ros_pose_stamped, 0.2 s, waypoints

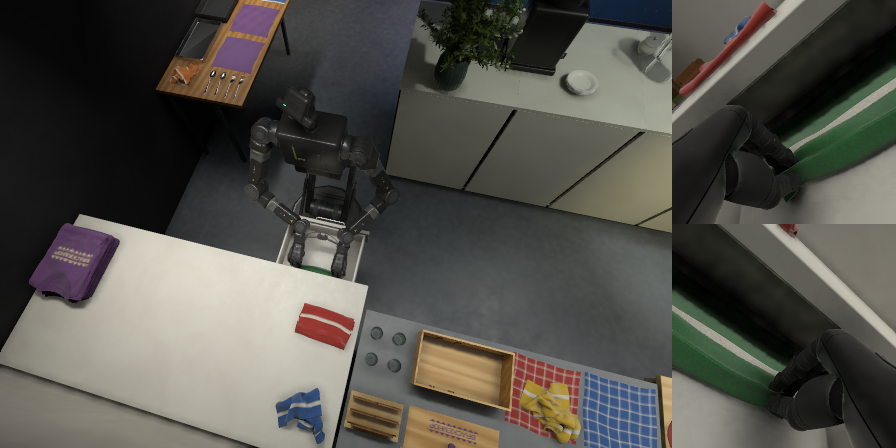R 469 12 689, 34 0 -94, 94 1 34, 0, tips 15 38 125, 22 52 126, 4 53 126, -12 47 122, -28 49 109. L 468 207 689, 34 0 -94, -94 0 -34, 3, tips 16 -35 125, 22 -53 126, 6 -53 127, -13 -48 122, -28 -50 109. Base. Camera 858 385 2453, -35 -13 -93, -26 97 -4
right_pose: {position: {x: 0.4689, y: 0.0120, z: 0.6893}, orientation: {x: 0.695, y: 0.698, z: 0.122, w: 0.124}}
right_gripper: {position: 0.0000}
right_thumb: {thumb_x: 0.0155, thumb_y: 0.0376, thumb_z: 0.1248}
right_index: {index_x: 0.0220, index_y: 0.0516, index_z: 0.1261}
right_middle: {middle_x: 0.0041, middle_y: 0.0526, middle_z: 0.1256}
right_ring: {ring_x: -0.0123, ring_y: 0.0470, ring_z: 0.1217}
right_little: {little_x: -0.0280, little_y: 0.0491, little_z: 0.1092}
left_pose: {position: {x: 0.4677, y: 0.2074, z: 0.6888}, orientation: {x: -0.696, y: 0.696, z: -0.122, w: 0.125}}
left_gripper: {position: 0.0031}
left_thumb: {thumb_x: 0.0163, thumb_y: -0.0349, thumb_z: 0.1250}
left_index: {index_x: 0.0220, index_y: -0.0529, index_z: 0.1264}
left_middle: {middle_x: 0.0055, middle_y: -0.0532, middle_z: 0.1268}
left_ring: {ring_x: -0.0127, ring_y: -0.0475, ring_z: 0.1217}
left_little: {little_x: -0.0277, little_y: -0.0497, little_z: 0.1090}
base: {forward: 0.0000, left: 0.0000, turn_left: 0.000}

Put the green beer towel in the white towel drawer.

right_pose: {position: {x: 0.4680, y: 0.0122, z: 0.6906}, orientation: {x: 0.694, y: 0.698, z: 0.122, w: 0.124}}
right_gripper: {position: 0.0033}
right_thumb: {thumb_x: 0.0155, thumb_y: 0.0316, thumb_z: 0.1238}
right_index: {index_x: 0.0210, index_y: 0.0636, index_z: 0.1261}
right_middle: {middle_x: 0.0041, middle_y: 0.0666, middle_z: 0.1256}
right_ring: {ring_x: -0.0133, ring_y: 0.0700, ring_z: 0.1237}
right_little: {little_x: -0.0290, little_y: 0.0681, little_z: 0.1102}
left_pose: {position: {x: 0.4666, y: 0.2076, z: 0.6900}, orientation: {x: -0.697, y: 0.696, z: -0.120, w: 0.121}}
left_gripper: {position: 0.0039}
left_thumb: {thumb_x: 0.0153, thumb_y: -0.0319, thumb_z: 0.1230}
left_index: {index_x: 0.0210, index_y: -0.0629, index_z: 0.1264}
left_middle: {middle_x: 0.0035, middle_y: -0.0681, middle_z: 0.1268}
left_ring: {ring_x: -0.0137, ring_y: -0.0625, ring_z: 0.1227}
left_little: {little_x: -0.0287, little_y: -0.0657, little_z: 0.1100}
base: {forward: -0.0001, left: -0.0001, turn_left: 0.000}
